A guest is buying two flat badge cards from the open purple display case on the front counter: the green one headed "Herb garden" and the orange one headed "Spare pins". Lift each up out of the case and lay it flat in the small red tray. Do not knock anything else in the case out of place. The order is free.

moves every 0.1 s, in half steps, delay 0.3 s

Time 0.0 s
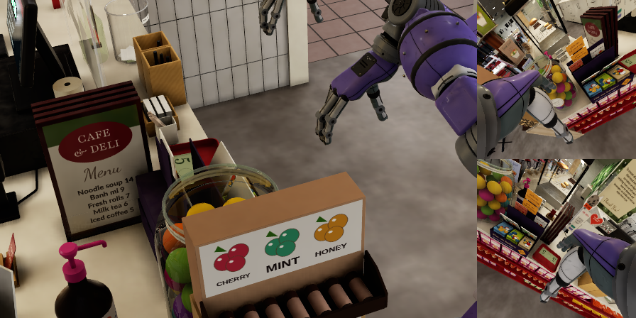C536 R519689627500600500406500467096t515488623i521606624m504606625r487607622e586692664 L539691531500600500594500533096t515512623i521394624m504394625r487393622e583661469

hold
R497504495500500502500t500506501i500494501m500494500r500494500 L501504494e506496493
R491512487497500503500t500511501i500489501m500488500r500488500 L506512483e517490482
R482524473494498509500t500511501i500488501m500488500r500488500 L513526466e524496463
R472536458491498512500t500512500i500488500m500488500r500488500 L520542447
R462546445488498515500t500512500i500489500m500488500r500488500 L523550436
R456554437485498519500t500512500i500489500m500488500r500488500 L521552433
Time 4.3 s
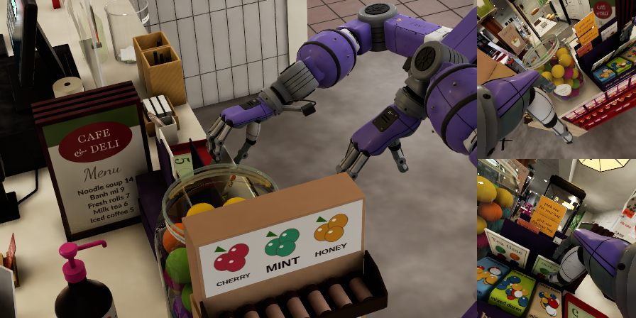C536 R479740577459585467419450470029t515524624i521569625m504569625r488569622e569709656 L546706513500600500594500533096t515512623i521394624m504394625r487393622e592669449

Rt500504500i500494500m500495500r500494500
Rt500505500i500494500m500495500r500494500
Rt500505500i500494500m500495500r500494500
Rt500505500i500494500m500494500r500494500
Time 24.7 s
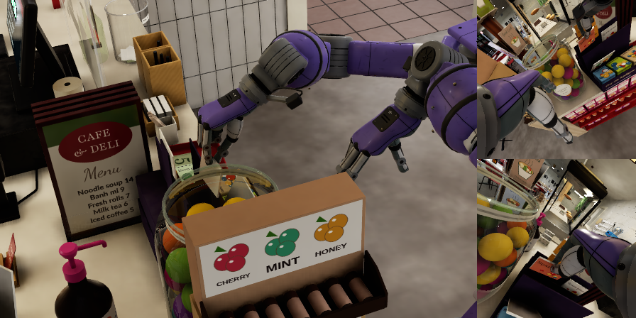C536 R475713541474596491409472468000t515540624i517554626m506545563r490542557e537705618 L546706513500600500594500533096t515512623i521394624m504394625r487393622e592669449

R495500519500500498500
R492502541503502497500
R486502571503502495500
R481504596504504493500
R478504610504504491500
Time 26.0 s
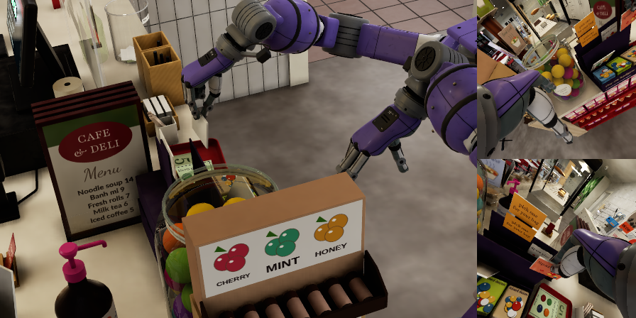C536 R467715587487599499405487471000t515540624i517554626m506545563r490543556e548703637 L546706513500600500594500533096t515512623i521394624m504394625r487393622e592669449

R495562583509510480500
R498578580512510478500e506506508
R499582576514510479500e505504505
R499586570512510478500e500510498
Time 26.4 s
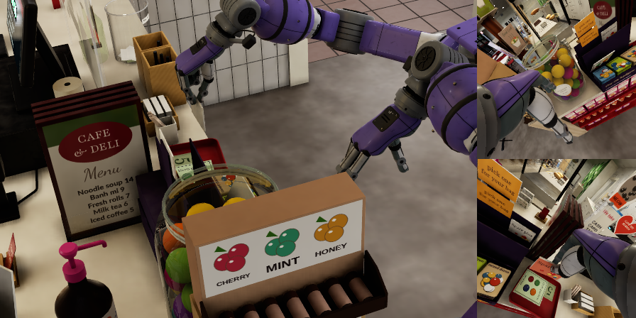C536 R464721608496600504403497475000t515540624i517554626m506545563r490543556e551703641 L546706513500600500594500533096t515512623i521394624m504394625r487393622e592669449

R497590561511510480500t503509497i502488495
R492592547511508482500
R490594539510508484500
R492586531507506489500
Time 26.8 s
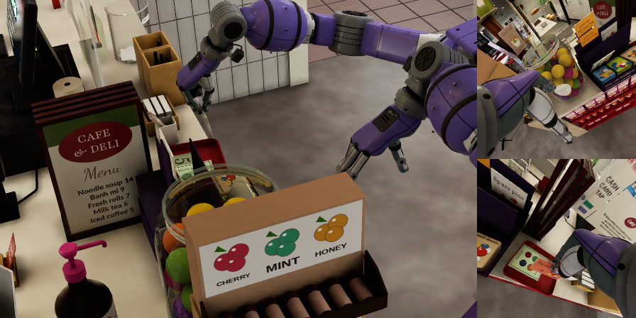C536 R464738623512599511403514483000t515540624i517554626m506545563r490543556e551704641 L546706513500600500594500533096t515512623i521394624m504394625r487393622e592669449

R496572524506504493500
R502552517503502497500
R507540512
R507532514
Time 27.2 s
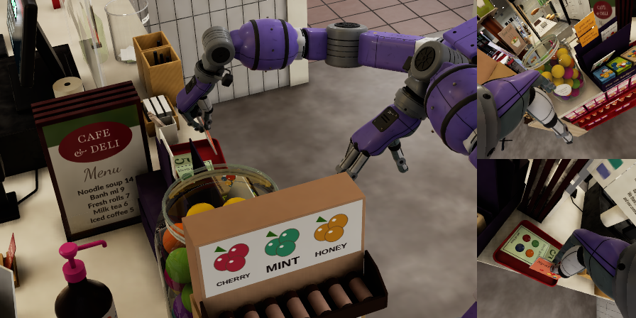C536 R463757631523596516404525489000t515540624i517554626m506545563r490543556e548709637 L546706513500600500594500533096t515512623i521394624m504394625r487393622e592669449

R505528514
R503518513
R501510511
R500504506
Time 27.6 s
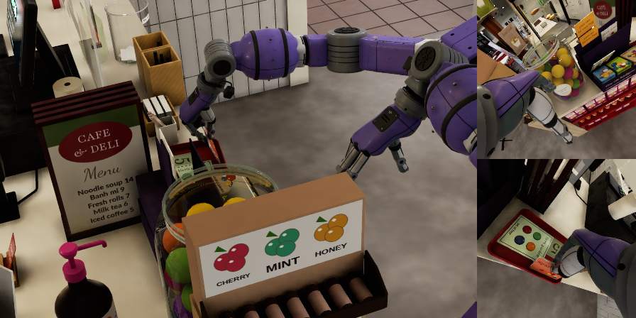C536 R464765634524596517404526489000t515540624i517554626m506545563r490543556e549712637 L546706513500600500594500533096t515512623i521394624m504394625r487393622e592669449

hold
hold
Rt502507498i501491497
Rt501502499i500497499
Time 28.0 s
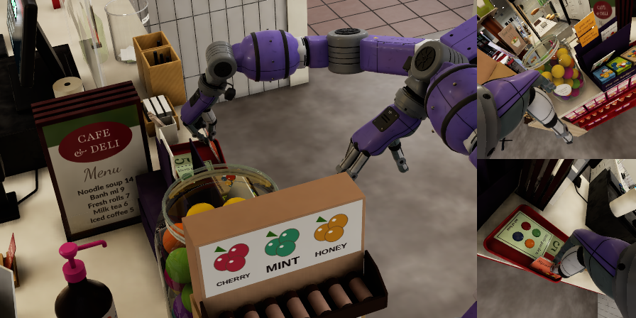C536 R464767636524596517404526489000t515540624i517554625m506545563r490543556e549713637 L546706513500600500594500533096t515512623i521394624m504394625r487393622e592669449

Rt500499500i500501500
Rt500499500i500501500
Rt500498500i500502500
R500500502t500498500i500502500
Rt500494500i499506500m500500502r500499502
Rt500489500i499511500m500499505r500499505
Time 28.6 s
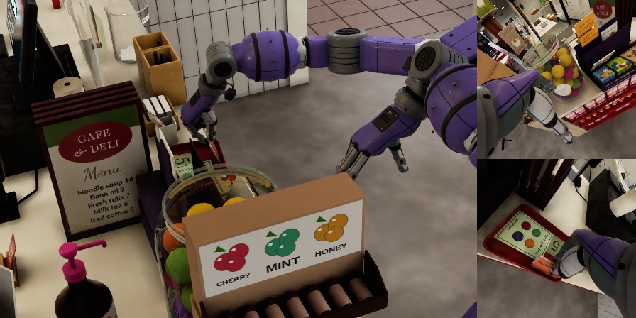C536 R464767636524596517404526489000t515538624i517556626m506545563r490543556e549713637 L546706513500600500594500533096t515512623i521394624m504394625r487393622e592669449

Rt500490500i499510500m500499504r500497506
Rt500493500m500499507r500498506
Ri499503500r500499505
Rm500500505
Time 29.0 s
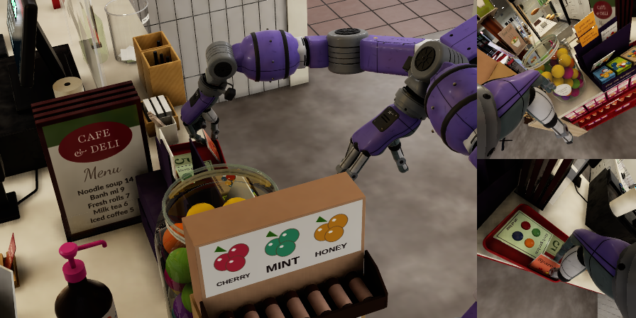C536 R464767636524596517404526489009t515530624i516564626m507544566r490542559e549713637 L546706513500600500594500533096t515512623i521394624m504394625r487393622e592669449

Rr500500502
R499506498500498500500m500500502
R497512497r500500501
R493522494504498501500
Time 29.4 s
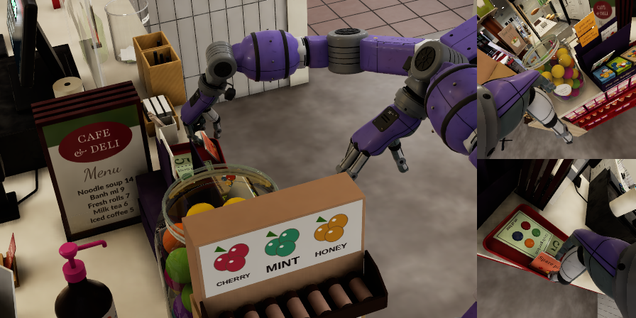C536 R464767636524596517404526489015t515526624i515569626m507543573r490540565e549713637 L546706513500600500594500533096t515512623i521394624m504394625r487393622e592669449

R491526494505496503500
R489528493511490507500
R489526495513486507500
R487524495515486508500
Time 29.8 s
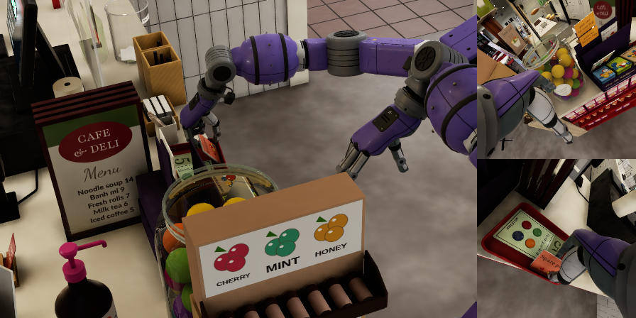C536 R463770636523595519404526488015t515526624i515569626m507543574r490540566e549714636 L546706513500600500594500533096t515512623i521394624m504394625r487393622e592669449

R489522495515488508500
R489516495513490505500
R486506497507492504500
R481500495503496503500
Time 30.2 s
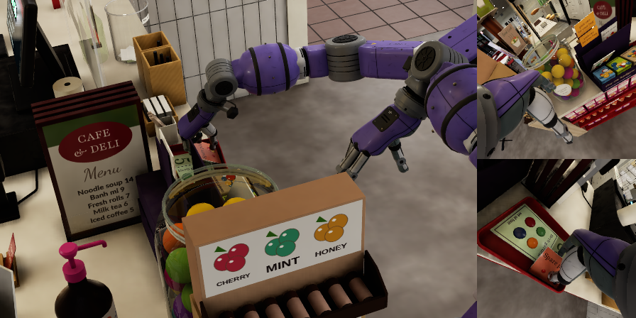C536 R460775635516594529404522482015t515526624i515569626m507543574r490540566e548717635 L546706513500600500594500533096t515512623i521394624m504394625r487393622e592669449

R478494496
R481490495
R486490497
R492492498
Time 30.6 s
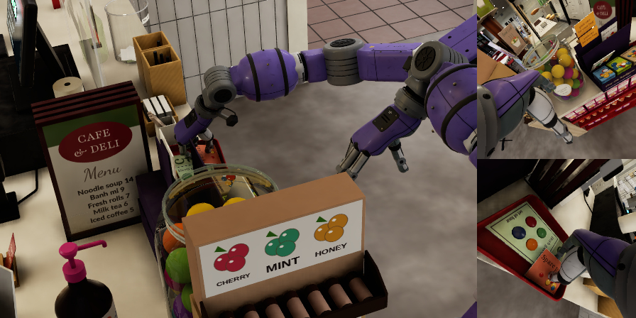C536 R457776634513593534405521479015t515526624i515569626m507543574r490540566e547718633 L546706513500600500594500533096t515512623i521394624m504394625r487393622e592669449

hold
hold
hold
R502490500500500502500t500494500i500505499
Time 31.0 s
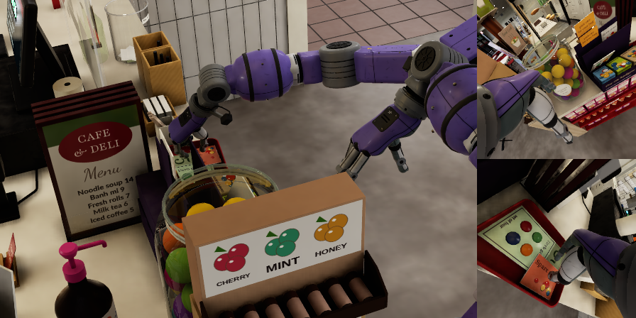C536 R455774634512593534404521479015t515526624i515569626m507543574r490540566e545717629 L546706513500600500594500533096t515512623i521394624m504394625r487393622e592669449

R504476501499500506500t500489500i500510499
R509456504498500510500t500484500i500515500
R517442504497500514500t500485500i500515500e535476556
R533428508496500517500
R549424510496500517500i500504500
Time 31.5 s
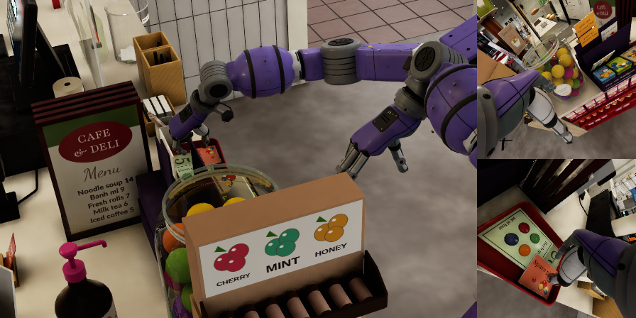C536 R455771634510594534404518479026t515518624i515576625m507543574r490540566e546716631 L546706513500600500594500533096t515512623i521394624m504394625r487393622e592669449

R568424515496500517500
R576426517496500517500
R576430517496500515500
R571436514495500513500
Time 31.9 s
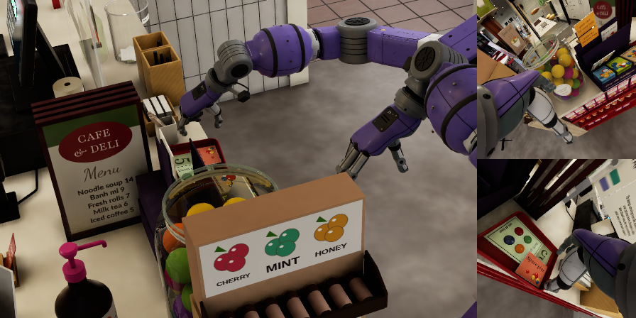C536 R462757635498595532403506478045t515506624i515588625m507543574r490540566e556711645 L546706513500600500594500533096t515512623i521394624m504394625r487393622e592669449

R553452510496500509500
R535466509498500508500
R515484504
hold
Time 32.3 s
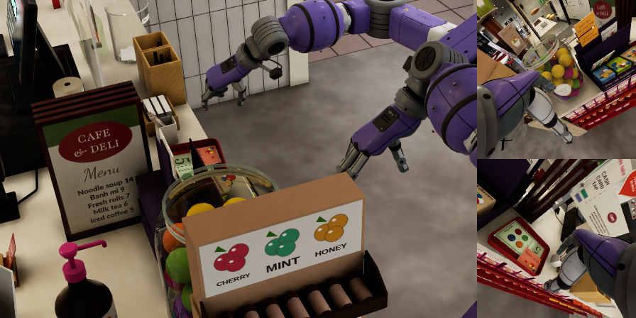C536 R477743638488595529403494478045t515505624i515588625m507543574r490540566e573703659 L546706513500600500594500533096t515512623i521394624m504394625r487393622e592669449

R500500500
hold
hold
hold
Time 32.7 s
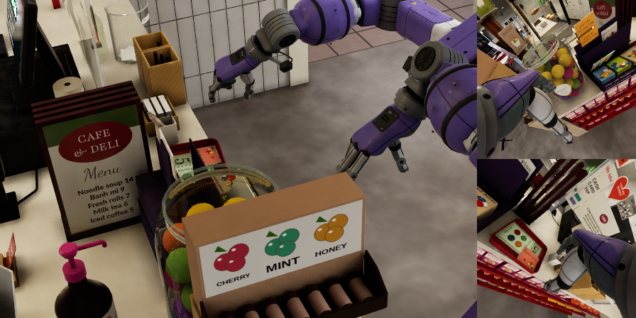C536 R480740639485595529403491478045t515505624i515588625m507543574r490540566e578700662 L546706513500600500594500533096t515512623i521394624m504394625r487393622e592669449

hold
hold
hold
hold
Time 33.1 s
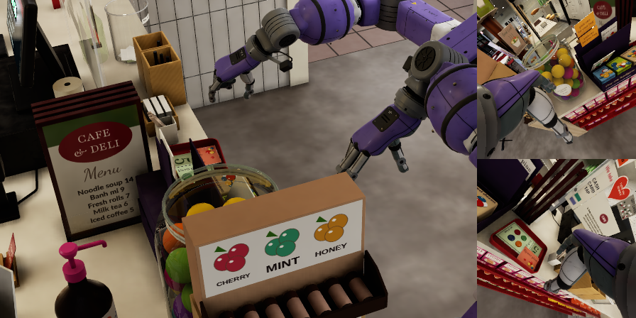C536 R480740639485595529403491478045t515505624i515588625m507543574r490540566e578700662 L546706513500600500594500533096t515512623i521394624m504394625r487393622e592669449

hold
hold
hold
hold
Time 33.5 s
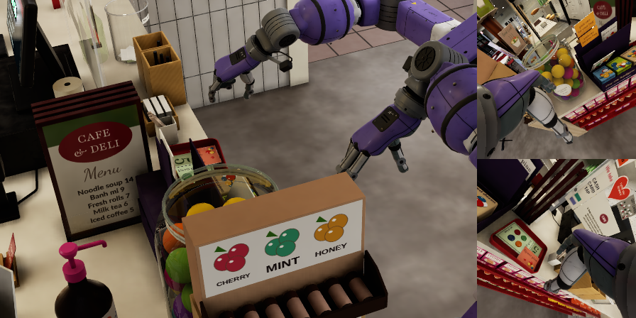C536 R480740639485595529403492478045t515505624i515588625m507543574r490540566e578700662 L546706513500600500594500533096t515512623i521394624m504394625r487393622e592669449

done
